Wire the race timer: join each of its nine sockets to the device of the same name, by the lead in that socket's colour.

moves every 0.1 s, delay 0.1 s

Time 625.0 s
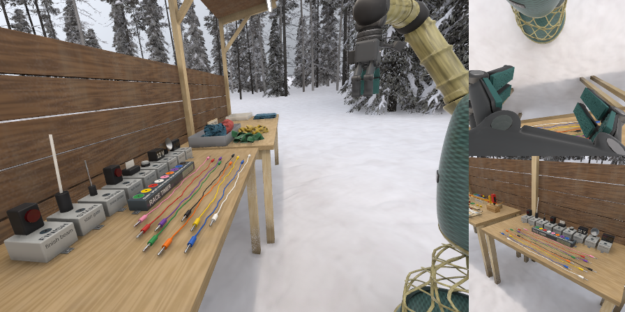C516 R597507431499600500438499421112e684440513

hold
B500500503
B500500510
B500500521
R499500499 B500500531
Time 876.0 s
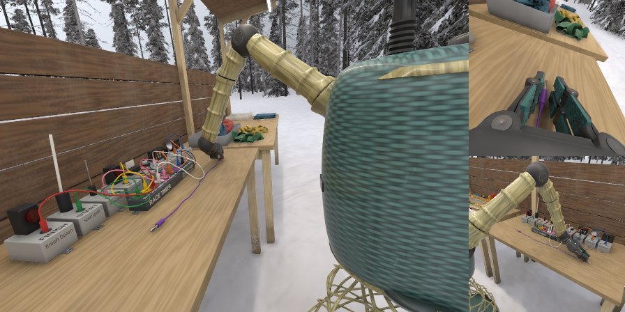C516 R471581577516547587598500482021e516449499

R500505500e497504502
hold
R500504500
hold
R500504500499500500490
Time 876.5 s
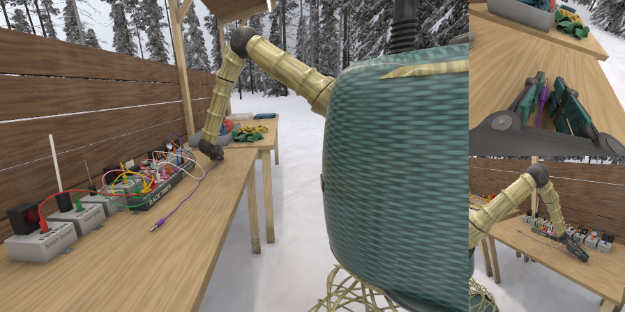C516 R471582577516547587598500482021e515451499

R500504500499500500490
R500504500499500500491
R501504500500500500493
R501504500500500500493
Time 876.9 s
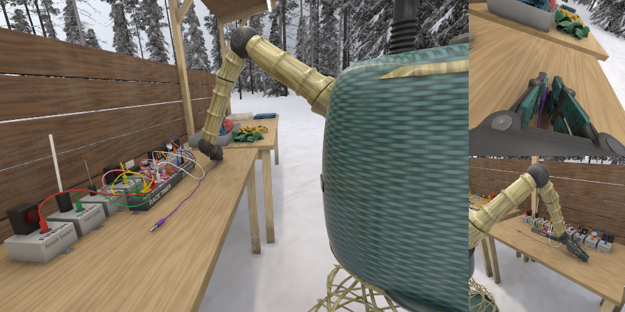C516 R471582577516547587598500482013e515451499

R500504500499500500494
hold
hold
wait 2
R499492498497499500500
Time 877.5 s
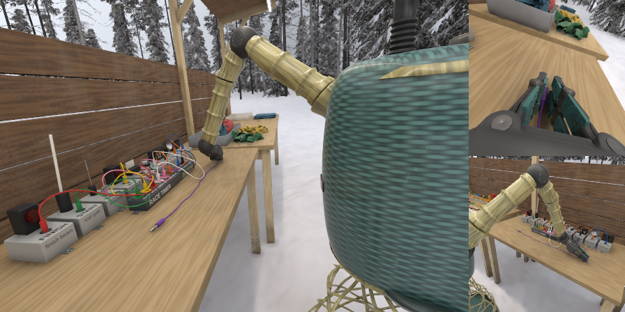C516 R471582577516546587598500482013e514451499

R497479497494499500500e522481503
R496465496490501501500e537473508
R495458495486503502500e546471513
R493454496483504503500e552473517
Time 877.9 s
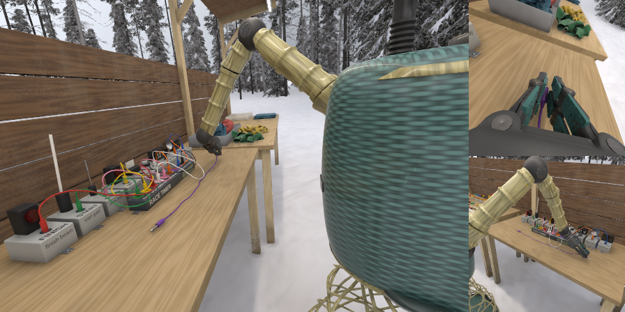C516 R470572576516556581598499482013e523444500

R492453497482505504500e551480520
R491451497482507504500e548488521
R490451496483508503500e539495520
R487454493484509503500e528499517
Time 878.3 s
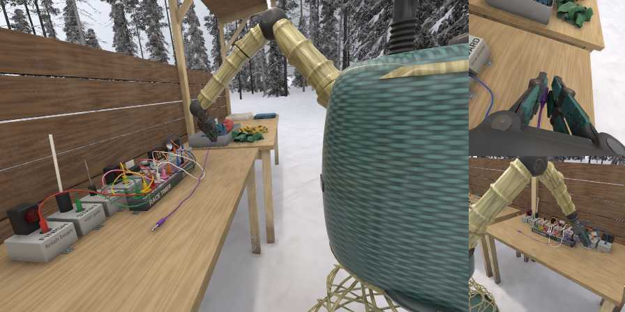C516 R466551574519576562596498474013e545435509

R484457489484510504500
R481463484485511504500
R478469480486512505500
R475477475487513505500
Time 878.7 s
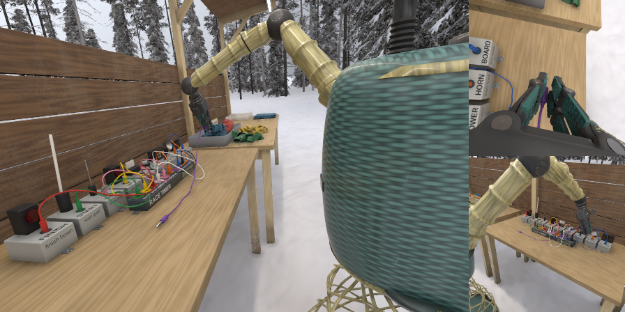C516 R459533569522589539592496460013e553435515

R474484473487513506500
R474491471488513507500e490509505
R475496470489514507500e492509505
R475498469490515508500
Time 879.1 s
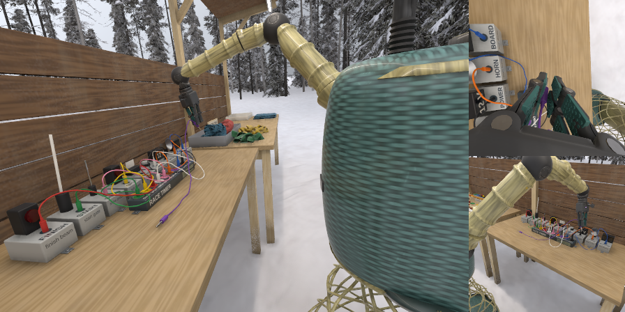C516 R448527556518597517582495443013e549438515

R475499469491514510500
R477499468492514511500
R478499468492514511500
R478501467492513512500
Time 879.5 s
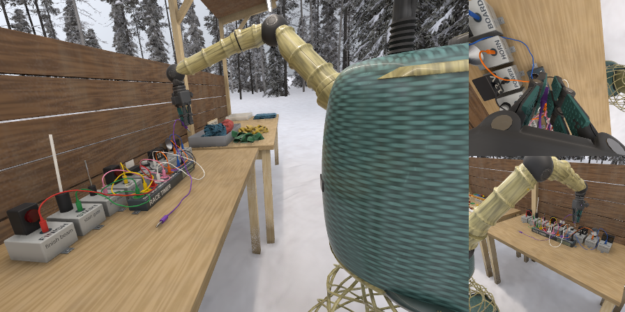C516 R437526543506600501569497428013e547439516

R479503467493513513500
R481507468493513514500e512500506
R483514469493512514500
R486525473493511515500
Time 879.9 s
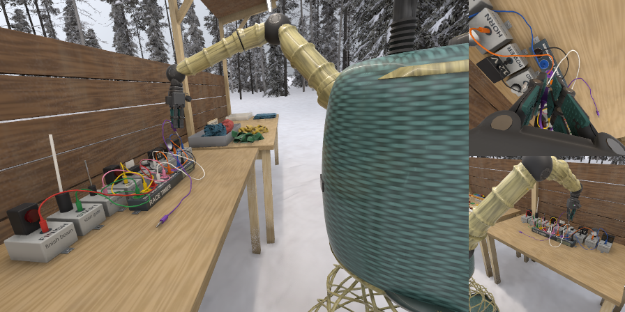C516 R428528528486599491554500416013e550438516

R490533479492510515500
R496541486492509516500
R501546492493508515500
R502544497495505510500
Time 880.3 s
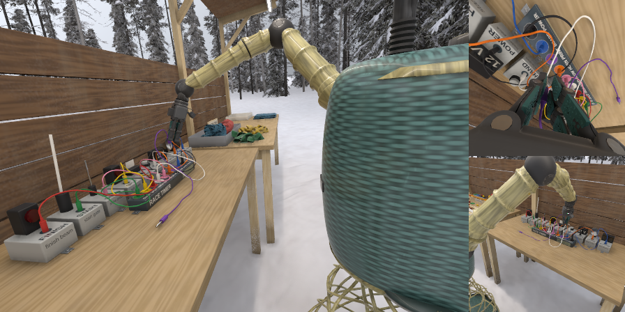C516 R425544520463592484542501409013e555441522

R502538499
R501532499499500501500
R501524499
R501512499
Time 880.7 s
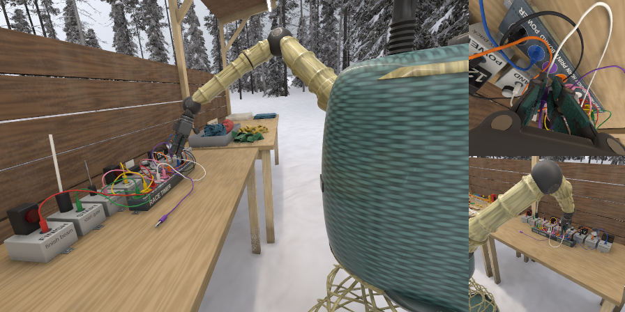C516 R425559520457588481539499408013e555448529

hold
hold
hold
hold
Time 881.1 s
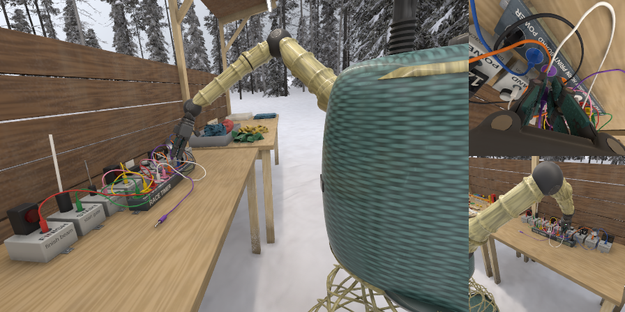C516 R425561520457588481539500408013e554449529

hold
R506504500
R511508500
R509510500
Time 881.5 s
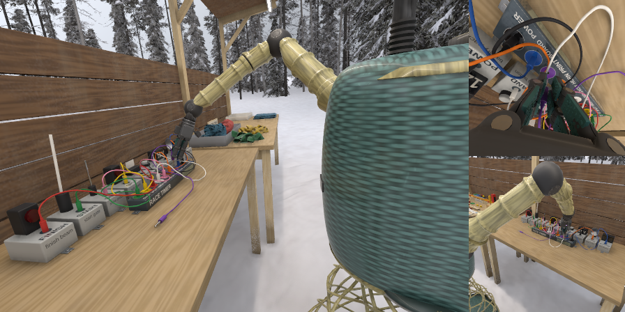C516 R427562520457588481539500408013e555449530

R503511500
R500510499
R500506499
R500503499
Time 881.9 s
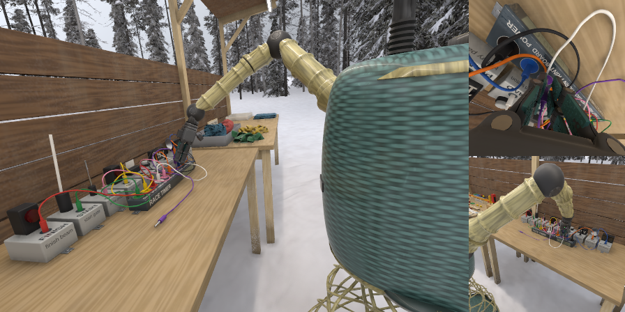C516 R428566520457588481539500408013e555450531

hold
hold
R500501499
R500500500
R502500505
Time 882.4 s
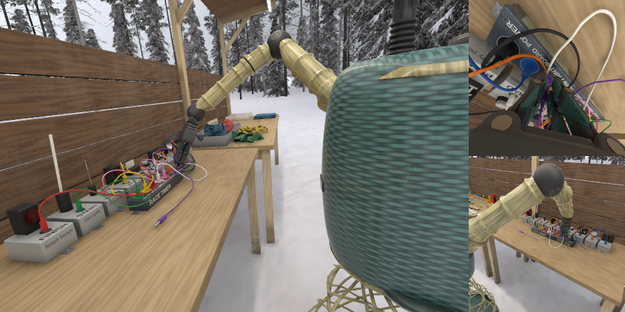C516 R428566520457588481539500408013e555451531

R504500510
R505500514
R504500515
R503500513
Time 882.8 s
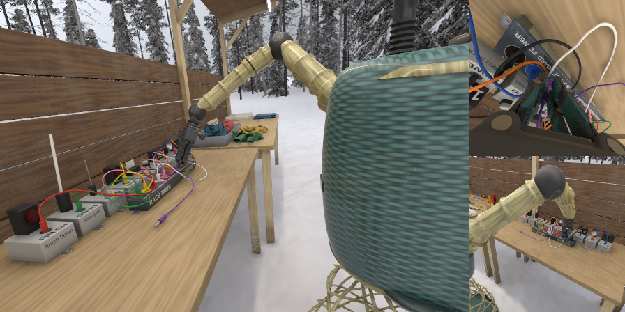C516 R430566525457588481540499408013e557452533

R502498510
R501489505
R499481500
R495484491e500493495
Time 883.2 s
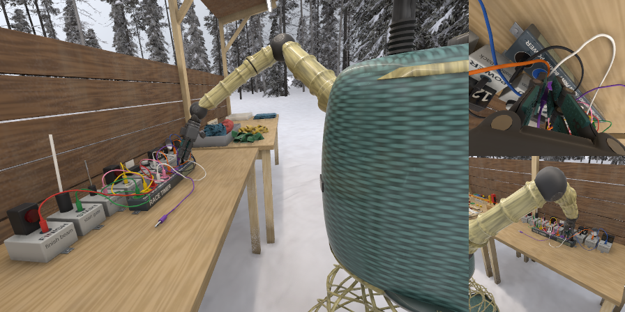C516 R431564529457588481539499408013e559453534

R491495483
R488501481
R488501482
R493499488
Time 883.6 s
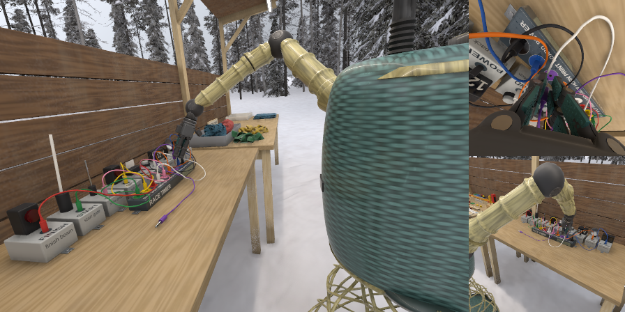C516 R427561522457588481539500408013e556450531

hold
hold
hold
hold
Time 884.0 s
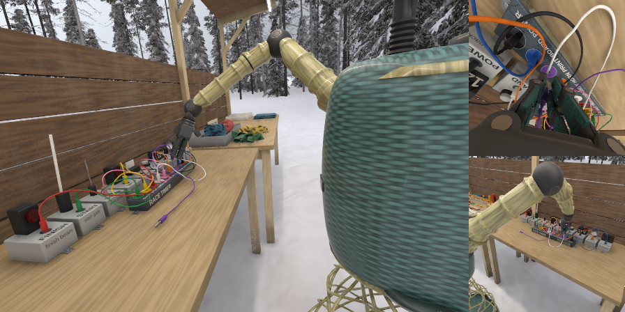C516 R426561520457588481539500408013e554450530

R500506499
R501512500
R500513500
R500510500
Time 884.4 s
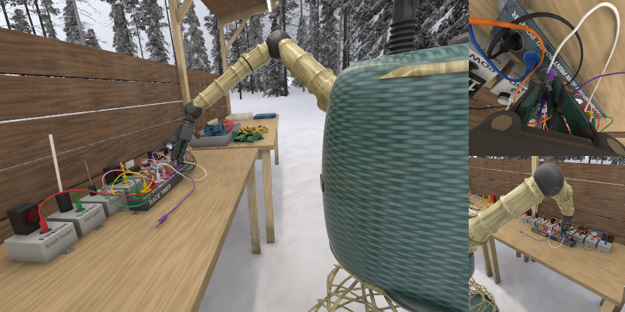C516 R426565520457588481539500408013e553451530

R500508499
R500507499
hold
hold
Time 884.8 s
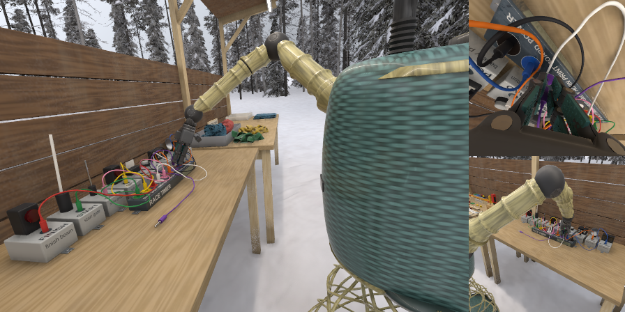C516 R426568520457588481539500408013e552452531

hold
hold
hold
R500504500503500494500
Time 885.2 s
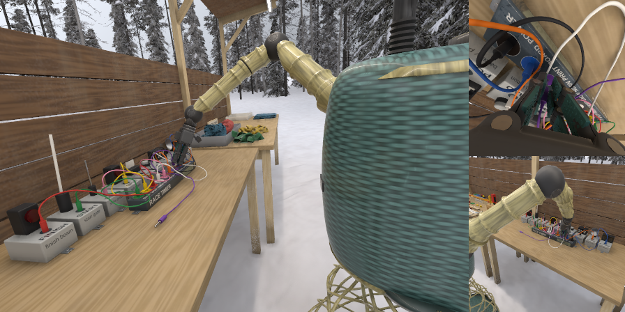C516 R426568520457588481539500408013e552452531

R500508499505500489500
R499510499506501486500
R500513499507501485500
R500515500507500484500
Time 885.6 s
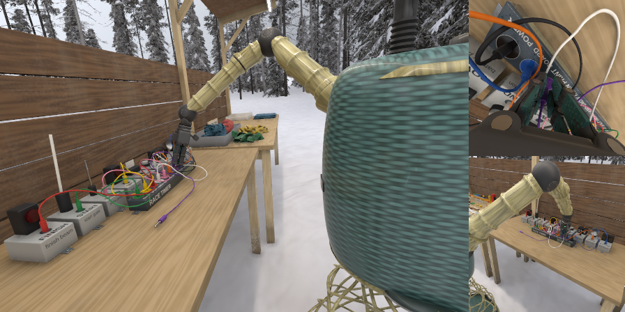C516 R426570520471595488539500408013e544449523

R499515500506500485500
R500520500504500489500
R500520501
R501516501
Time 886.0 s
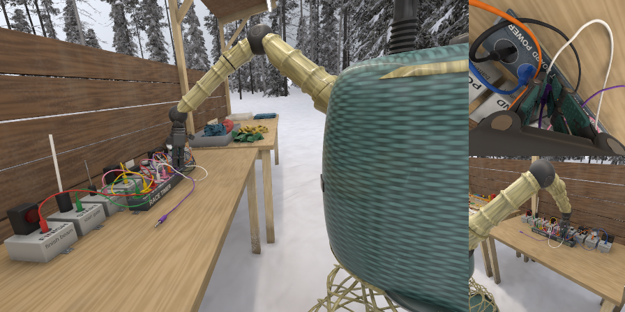C516 R425573520485599494539500408013e532447513

hold
hold
R500506500
R500499500
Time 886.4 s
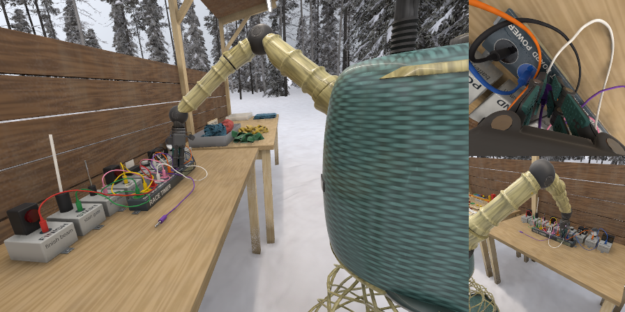C516 R425573520485599494539500408013e532447514

R500497500
R500497500
hold
hold
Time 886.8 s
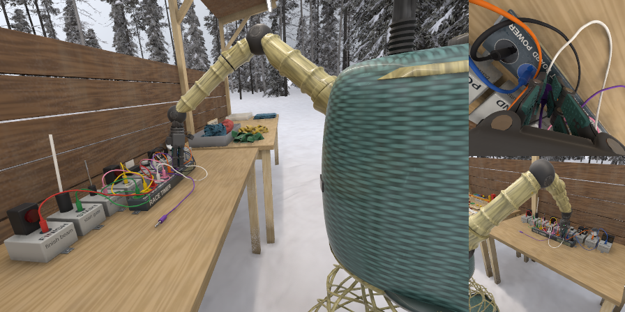C516 R425572520487599494539500408013e531447512

R500497500500500500515
hold
hold
hold
hold
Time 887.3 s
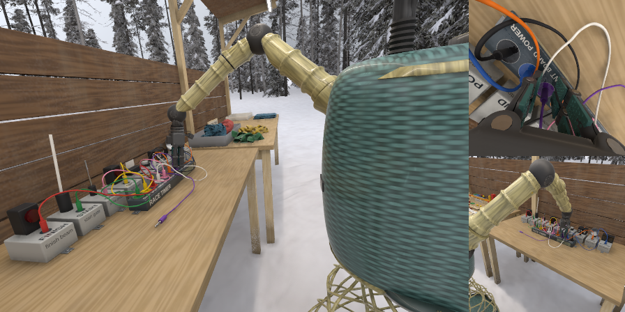C516 R425571520487599494539500408028e531447512

hold
hold
R504488501500500500503
R507476502500501500500
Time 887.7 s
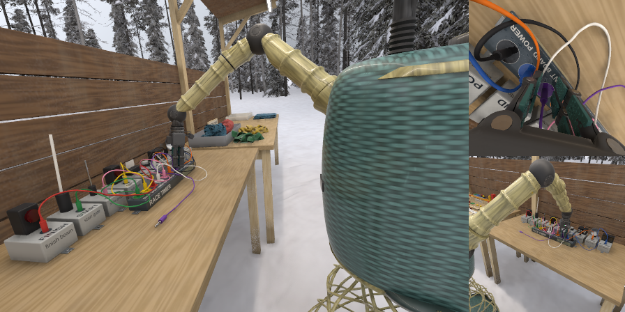C516 R426571520488599494539500408028e531447512

R510468502498504498500e518489503
R510467502495507496500e516493504
R509468502493510493500e511494501
R509470499491513491500
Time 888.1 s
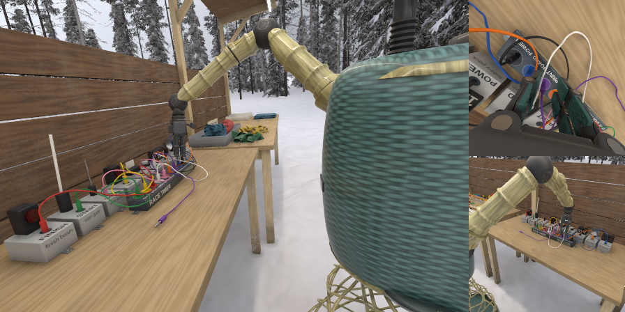C516 R430558521491599490532494405031e539442513

R508470494491514490500
R508472489492514490500
R507475483492514490500
R506479478492514490500
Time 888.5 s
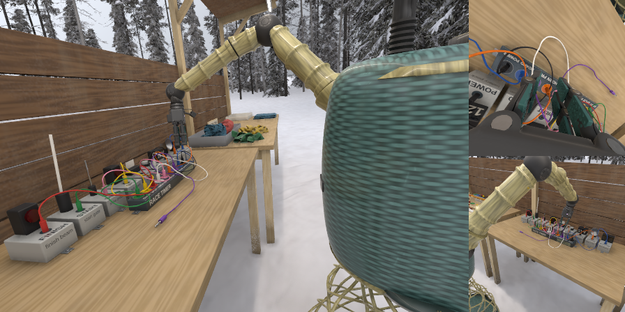C516 R434545518502598479509478403031e541440512

R505485474493515489500
R504490471493515489500
R502495468493515489500
R501499468494515489500
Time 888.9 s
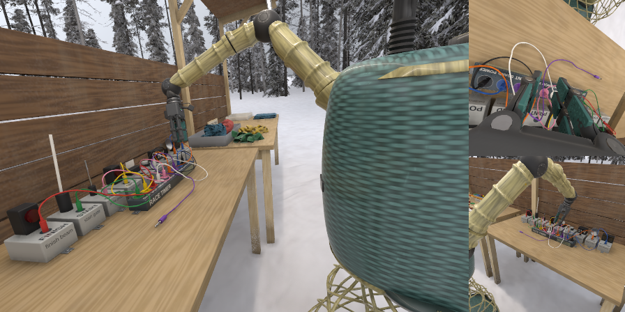C516 R436539507511594467483469407031e538437506

R500501468494515489500
R499502467494515490500
R499503467495515490500
R499504467495515490500
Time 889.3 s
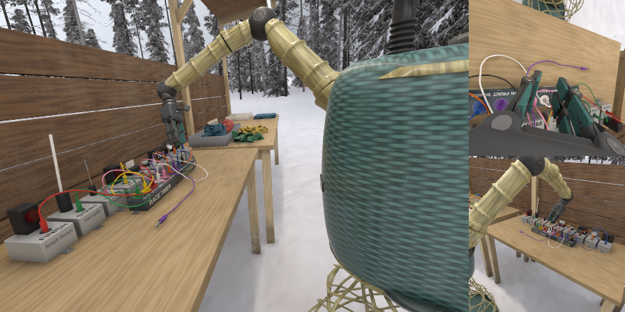C516 R436540492517588456456466416031e534436501

R498504467495515490500
R498503466495516490500
R499503466495516490500
R499504465495516491500
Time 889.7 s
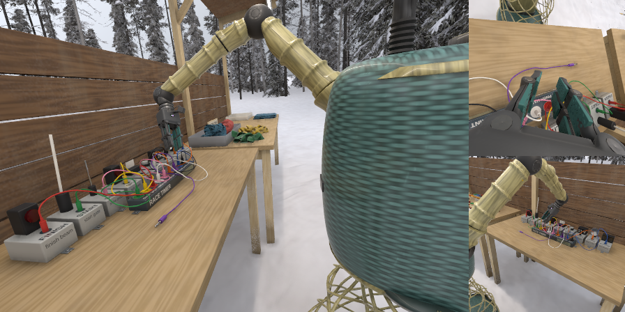C516 R435541477518582446433470432031e529435495

R499504464495516491500
R499504463495516491500
R499504462495517492500
R498504462495517493500
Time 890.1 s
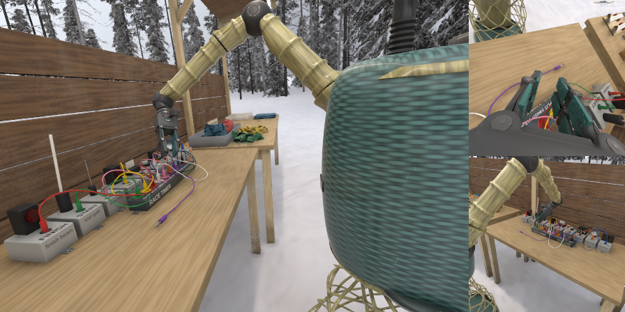C516 R435543461515575436415477453031e527434490

R499505461494516493500
R499506459494517493500
R500506459493517493500
R500507458493517494500
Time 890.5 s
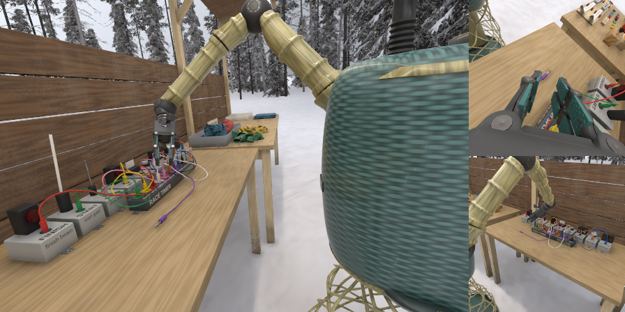C516 R435546443505568427404485478031e526432485

R500512458492516495500
R501518459491516495500
R501527463489516495500
R501533471489514496500
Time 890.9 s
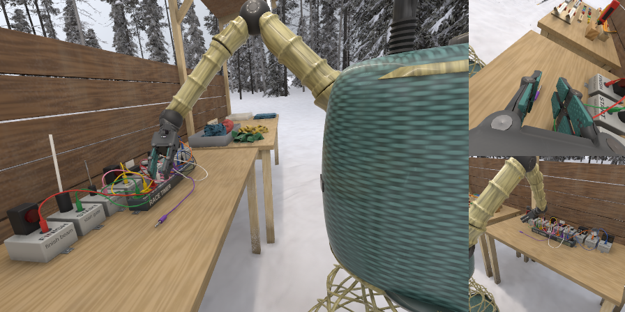C516 R435552425492559420400493504031e525433486

R502537482490512497500
R502536492491509498500
R502530498494505499500
R501523500
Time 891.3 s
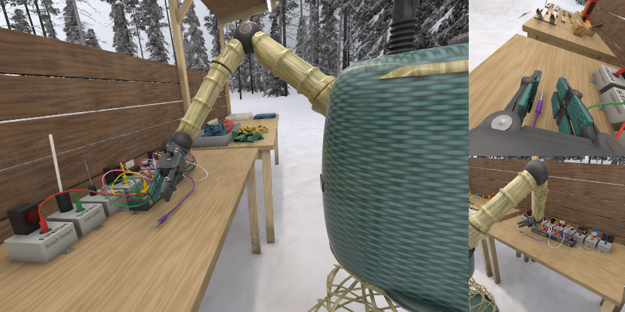C516 R436568418482548414402500521031e518447499

R500512499500501500500
hold
hold
hold
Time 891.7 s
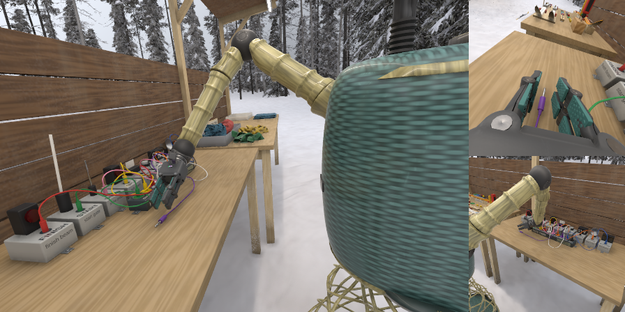C516 R436572418481547414402500522031e516453503

R500500500
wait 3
R500500500
hold
hold
R498508500500500500490
R496517500
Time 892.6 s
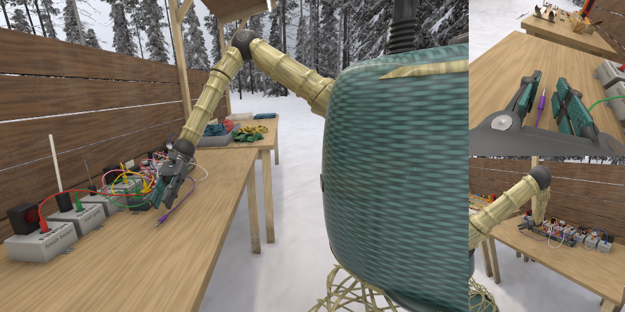C516 R436572418481547414402500522031e516453503

R497520499
R499518499
R501514500500501500500
R500510500
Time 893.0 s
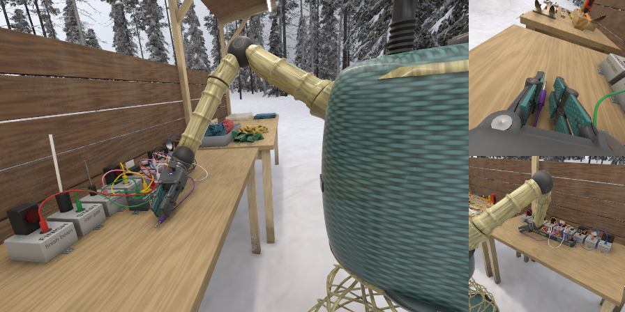C516 R435580418481547414402500522021e511459504

R500506500
hold
hold
R500503499500500499479
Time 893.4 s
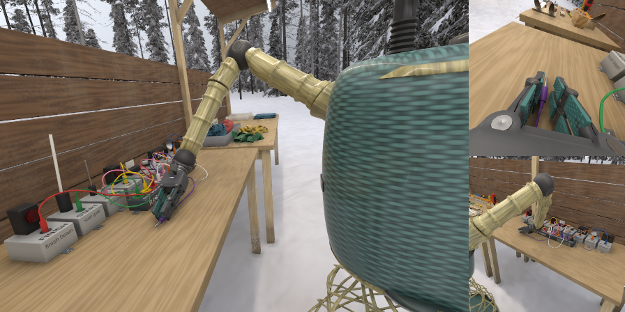C516 R435582418480547414403500522021e511461506

hold
hold
R501503499
hold
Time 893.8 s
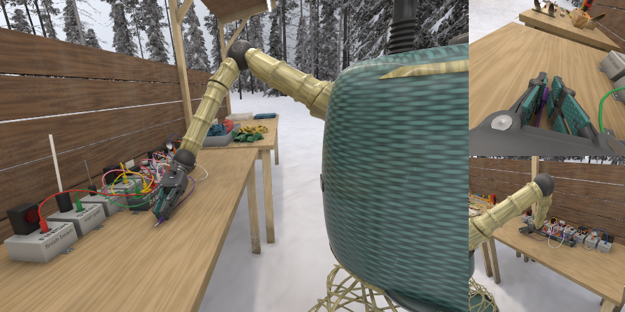C516 R435582418480546414403500523013e511461506

hold
R500492502502500498500e501484485
R498480504505500496500e505468472
R495467505509499493500
R493462505513499490500
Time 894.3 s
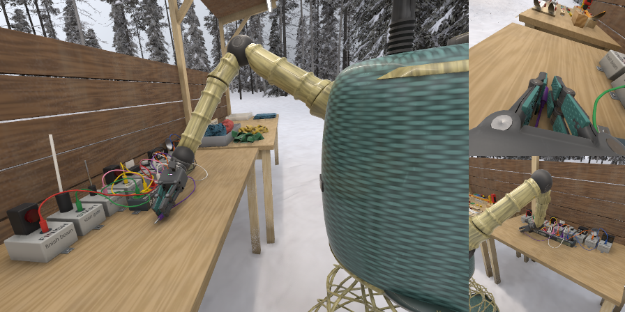C516 R434578419481550415403502523012e512455500

R491459506515499489500
R491458505515498488500
R491458505515497488500
R489458506516496488500
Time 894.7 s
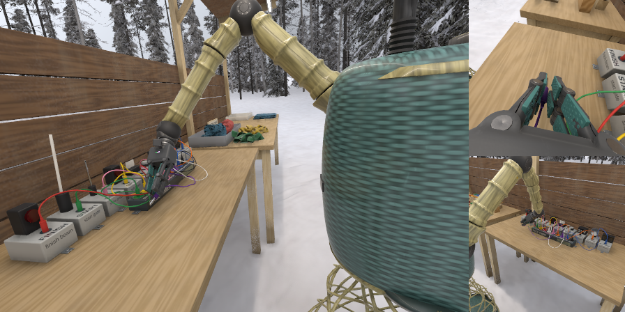C516 R431561422492568427403512522012e517433471

R488458507516496489500
R487459510515496489500
R485462515515495489500
R482465519515494490500
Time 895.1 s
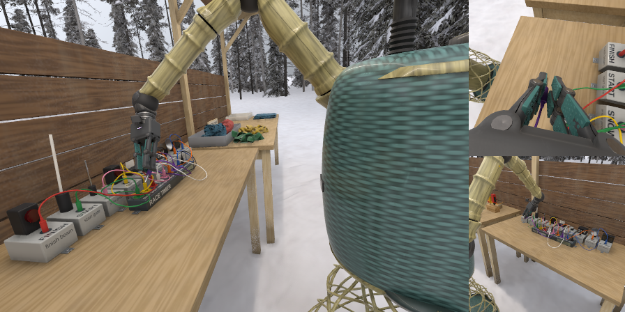C516 R426543425508583445405523521012e519426445

R479471524515493491500e481514472
R477477530516492491500e476520482
R476486535516492492500e475523502
R475493538516491494500e474524508
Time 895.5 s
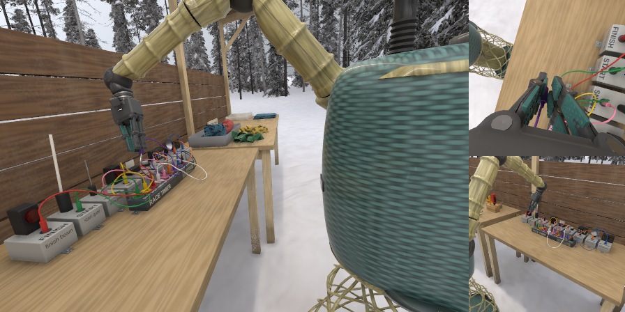C516 R417529436524591467407532518012e512431433

R475496541515491496500
R476498540515491498500
R478500540515491500500
R479500542515491502500
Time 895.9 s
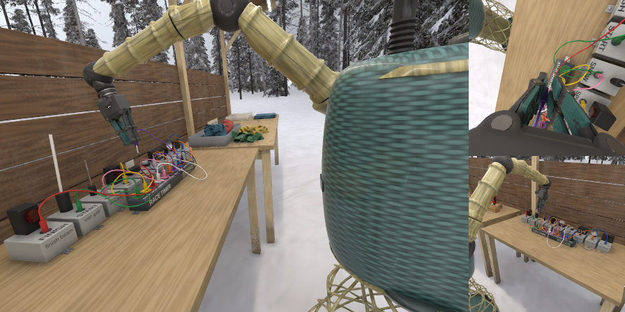C516 R406527453533594492407534514012e501442435

R480500543515491504500
R481500542515492506500
R482502541514493508500
R483504542514493509500
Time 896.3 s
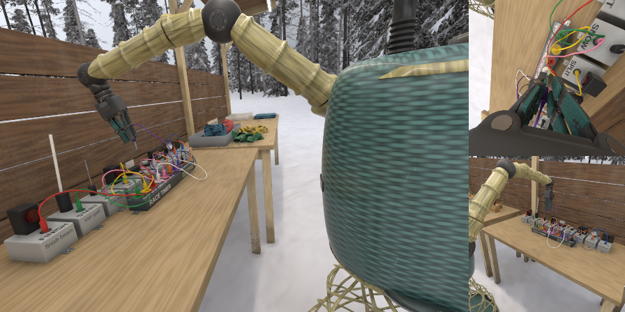C516 R397527471528595516404526509012e496448434

R485513541514494510500e500501502
R486524537514495511500e501499505
R491536527513496511500e502498501
R496543516512497511500e501499494
